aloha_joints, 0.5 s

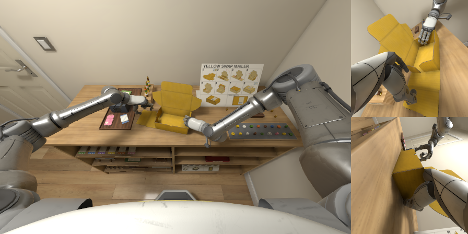R joints 78 42 -124 115 141 57 -93, 588 -93 20, 73 8 -68, 20 92 33, 12, tips 16 35 134, 24 62 133, 7 64 135, -11 69 132. L joints 40 56 -50 104 86 -44 -28, 626 194 85, 7 -15 -99, -36 92 -16, 37, tips 13 -14 128, 16 -86 128, 7 -47 80, -11 -43 71. Torso joints 835. Base. Head 0 52. Camera 129 0 666, 61 0 -79, 0 -100 0
[0.703, 0.984, -0.880, 1.816, 1.498, -0.775, -0.495, 0.35, 0.013, -0.014, 0.128, 0.016, -0.086, 0.128, 0.007, -0.047, 0.080, -0.011, -0.043, 0.071, 1.355, 0.729, -2.161, 2.001, 2.462, 0.989, -1.615, 0.11, 0.016, 0.035, 0.134, 0.024, 0.062, 0.133, 0.007, 0.064, 0.135, -0.011, 0.069, 0.132, 0.835, 0.000, 0.000, 0.000, 0.000, 0.907]

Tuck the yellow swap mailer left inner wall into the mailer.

[0.776, 0.904, -0.842, 1.553, 1.806, -1.020, -1.001, 0.31, 0.014, -0.017, 0.126, 0.017, -0.084, 0.127, 0.007, -0.046, 0.080, -0.011, -0.044, 0.071, 1.330, 0.704, -2.167, 1.983, 2.456, 1.037, -1.664, 0.10, 0.016, 0.035, 0.134, 0.024, 0.062, 0.134, 0.006, 0.062, 0.134, -0.011, 0.068, 0.132, 0.834, 0.000, 0.000, 0.000, 0.000, 0.906]
